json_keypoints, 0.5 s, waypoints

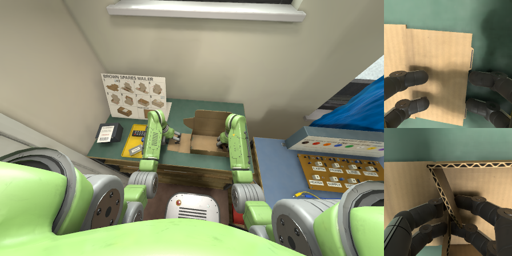R 463 -162 25, 1 0 -100, 0 100 0, 0, tips 18 0 144, 18 15 141, -18 7 138, -18 -7 138. L 471 174 3, 0 -21 -98, 0 98 -21, 45, tips 19 31 130, 18 -30 130, -18 -30 131, -18 30 130. Base. Head 6 57. Camera 99 7 766, 54 5 -84, 10 -99 0
{"right": {"points": [461.9, -161.6, 144.9, 462.7, -171.9, 24.9, 462.6, -151.9, 24.8], "thumb": [17.9, 0.4, 144.1], "index": [18.4, 14.8, 140.6], "middle": [-18.4, 6.9, 137.9], "ring": [-18.4, -7.0, 138.3]}, "left": {"points": [471.1, 198.9, 120.6, 471.5, 205.8, -3.5, 471.5, 142.5, 9.9], "thumb": [18.7, 30.6, 129.8], "index": [18.4, -30.1, 130.3], "middle": [-18.4, -30.4, 130.8], "ring": [-18.4, 30.4, 130.0]}, "base": [0.0, 0.0, 0.000], "head": [0.100, 0.998]}

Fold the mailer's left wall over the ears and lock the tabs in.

{"right": {"points": [463.2, -161.1, 141.0, 463.5, -171.2, 21.0, 463.4, -151.2, 21.0], "thumb": [18.4, 9.6, 139.3], "index": [18.4, 2.5, 134.5], "middle": [-18.4, -2.8, 133.3], "ring": [-18.4, 3.0, 133.7]}, "left": {"points": [470.5, 189.1, 142.0, 470.5, 195.3, 17.9, 470.6, 132.3, 31.5], "thumb": [17.7, 29.7, 130.8], "index": [18.4, -30.4, 130.4], "middle": [-18.4, -30.6, 130.8], "ring": [-18.4, 30.6, 130.2]}, "base": [-0.1, 0.2, 0.000], "head": [0.099, 0.998]}
